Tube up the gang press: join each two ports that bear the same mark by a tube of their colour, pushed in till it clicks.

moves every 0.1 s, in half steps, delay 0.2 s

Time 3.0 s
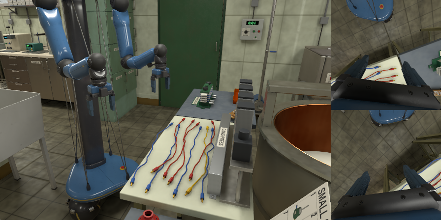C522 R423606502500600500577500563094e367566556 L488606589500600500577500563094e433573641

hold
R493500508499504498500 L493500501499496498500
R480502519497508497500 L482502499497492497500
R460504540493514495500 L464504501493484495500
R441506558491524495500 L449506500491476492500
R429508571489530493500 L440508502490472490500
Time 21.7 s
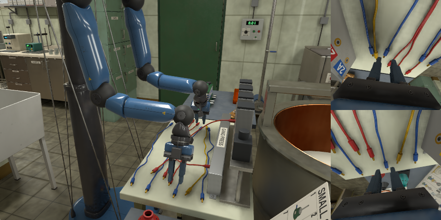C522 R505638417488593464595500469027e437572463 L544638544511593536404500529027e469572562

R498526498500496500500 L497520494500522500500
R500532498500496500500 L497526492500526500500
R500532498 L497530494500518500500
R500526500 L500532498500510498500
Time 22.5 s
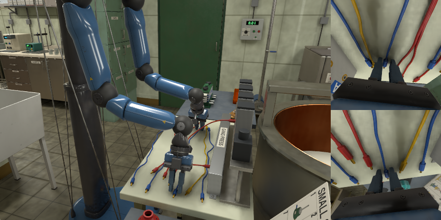C522 R505648417489593464596500472022e438572462 L544647542518593533412500547022e467573563

hold
R498502500502500500478 L500502500500500502478
hold
hold
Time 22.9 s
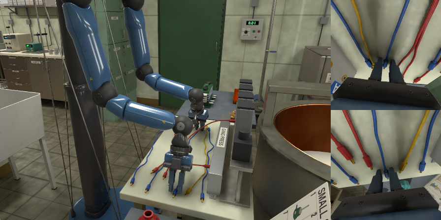C522 R505648417489593464596500472022e439572462 L544648542518593533412500547022e467573563

hold
R500502500
L498502502500498500500
hold
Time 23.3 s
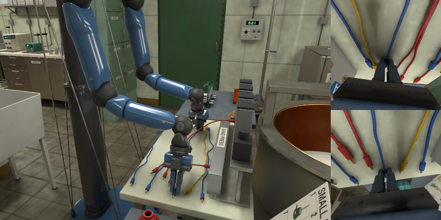C522 R505648417489593464596500472011e438572462 L544648542518593533412500547011e468573563

hold
R496494500 L494494503
R488480503 L488482503
R477458509 L479460507
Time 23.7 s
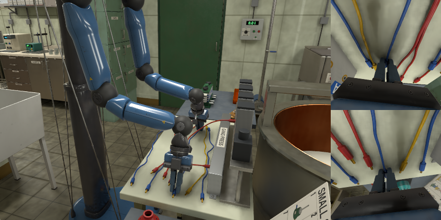C522 R505648417489593465596500472011e438572462 L544648542518593533411500546011e468573563

R463436513500498500500 L465438510500502500500
R444432519498494500500 L449434514500504500500
R426442523498490500500 L432442520500506500500
R413458527500484502500 L421458526500508500500
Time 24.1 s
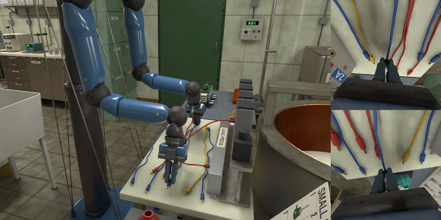C522 R499637419490593464596500473011e431573465 L538638544518593533412500547011e462574566

R405472530500480502500 L411472529500512500500
R411480533500476500500 L408476523502516500500
R428482535500470500500 L413472517502520502500
R458486537500466500500 L439462499500526502500
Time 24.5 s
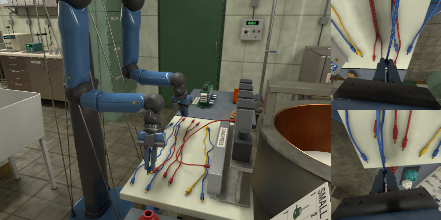C522 R480629425495593463599500486011e411573472 L520629549521593531416501554011e446573577

R496490537500466500500 L478450472500530500500
R528492533500468502500 L514444450500534502500
R550494530500468502500 L537442437500534502500
R560496529500466500500 L546440432500534500500
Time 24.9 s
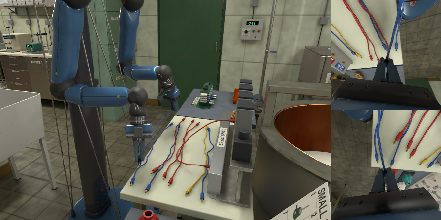C522 R474626433504593463599500511011e395569475 L510619547527592527429501570011e438570588

R560496531500466500500 L546438432500534500500
R556494533502466500500 L542438432500534500500
R558494533502466500500 L540436435500534500500
R558494533500466500500 L542438434500536500500
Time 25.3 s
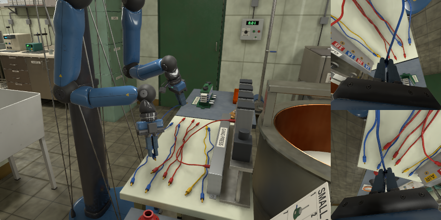C522 R487625440513593465593501535011e399571471 L520606532532593519450500586011e447573579

R560494533500466500500 L544442432500536500500
R560494533502466498500 L544448428500534500500
R558496533502466500500 L541456424498534500500
R558498531500468500500 L538468419498534500500
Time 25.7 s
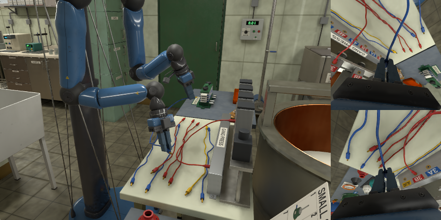C522 R500623447522593469581501558011e406572468 L529593517536593510475500597011e459574567

R560502529500468500500 L536480415500534500500
R560510527500466500500 L540492416500532500500
R559518523502466500500 L549500423498530500500
R559528517502466498500 L556504433498528498500
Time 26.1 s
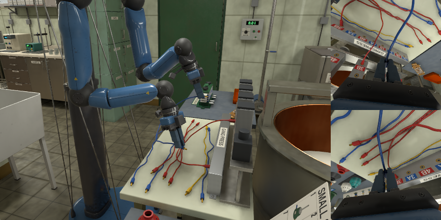C522 R513624454528593476564501577011e415574468 L537587499537593501500499600011e469571554

R558540511500468498500 L560508444498524498500
R555544507500470500500 L561508454500522500500
R551544504500474500500 L560508460500520500500
R539536503500480500500 L549508472498514500500
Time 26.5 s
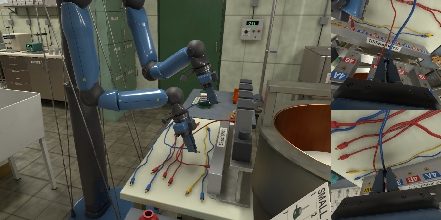C522 R526631457534593484543500590011e425574468 L550588485537593493520500598011e478567544

R522522501500486500500 L528506482498508498500
R510510501 L513500492500504498500
hold
hold
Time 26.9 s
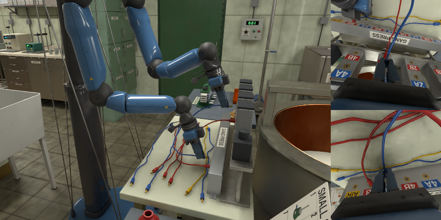C522 R533638458535593489530500595011e433573467 L559590479536593489530500596011e485563540

hold
hold
hold
R510498497 L510502497
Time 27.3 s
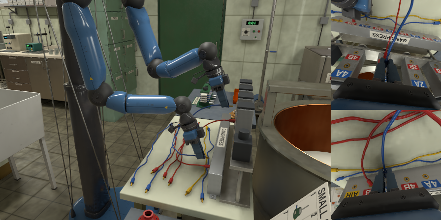C522 R533638458535593489530500595011e433573467 L559589479536593489530500595011e486563539

R518498496 L517500494
R522498495500500498500 L521498493
R521500493 L519500494498500498500
R519500494500500498500 L519500494
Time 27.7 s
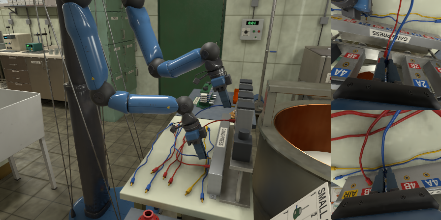C522 R536638457535593489530500595011e435573467 L561590478536593489530500595011e487562538

R521498493 L519500494500500498500
R525500493500500496500 L525502493500500496500
R531500490 L531502492
R535502490499500494500 L535502490
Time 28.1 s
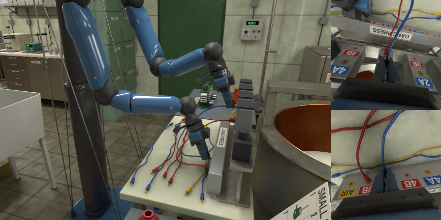C522 R539638456536593489530500595011e439572467 L564590477536592489530500595011e489561537

R535502490 L535502490
R537502489 L535502490497500494500
hold
hold
